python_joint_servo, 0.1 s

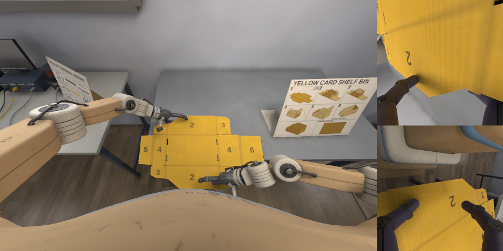R joints 27 46 -81 115 -30 -23 30, 189 -88 807, 2 64 -77, 0 77 64, 70, tips 0 -43 146, 0 43 147. L joints 62 16 -92 49 -30 21 27, 499 46 845, 17 -72 -67, 18 69 -70, 70, tips 0 43 146, 0 -43 147. Torso joints 579. Base. Head 0 57. Camera 86 0 1435, 54 0 -84, 0 -100 0
right.servo_j([0.473, 0.811, -1.422, 2.009, -0.522, -0.401, 0.522])
right.gripper.move(0.070)
right.move_thumb(0.000, -0.043, 0.146)
right.move_index(0.000, 0.043, 0.147)
left.servo_j([1.077, 0.279, -1.613, 0.863, -0.527, 0.359, 0.464])
left.gripper.move(0.070)
left.move_thumb(0.000, 0.043, 0.146)
left.move_index(0.000, -0.043, 0.147)
torso.move(0.579)
base.move(0.000, 0.000, 0.000)
head.move(-0.001, 0.995)

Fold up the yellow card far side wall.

right.servo_j([0.478, 0.819, -1.418, 2.036, -0.533, -0.414, 0.540])
right.move_thumb(0.000, -0.044, 0.147)
left.servo_j([1.065, 0.229, -1.603, 0.858, -0.520, 0.314, 0.480])
left.gripper.move(0.071)
left.move_thumb(0.000, 0.045, 0.146)
